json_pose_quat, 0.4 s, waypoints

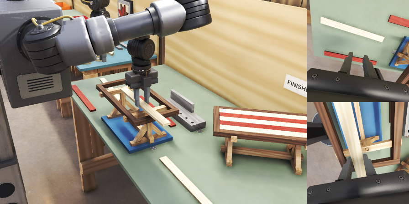R 394 -131 200, 0 -1 -100, 100 1 0, 29. L 441 389 203, -1 0 -100, 1 -100 0, 28. Base. Camera -66 -1016 714, 44 77 -46, 87 -49 1
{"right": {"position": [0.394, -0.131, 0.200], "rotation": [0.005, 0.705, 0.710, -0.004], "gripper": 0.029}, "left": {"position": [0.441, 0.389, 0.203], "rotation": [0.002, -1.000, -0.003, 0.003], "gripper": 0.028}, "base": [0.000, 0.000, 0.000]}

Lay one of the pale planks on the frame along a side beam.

{"right": {"position": [0.374, -0.033, 0.201], "rotation": [0.000, 0.707, 0.708, 0.001], "gripper": 0.000}, "left": {"position": [0.441, 0.390, 0.203], "rotation": [-0.001, -1.000, -0.007, 0.002]}, "base": [0.000, 0.000, 0.001]}
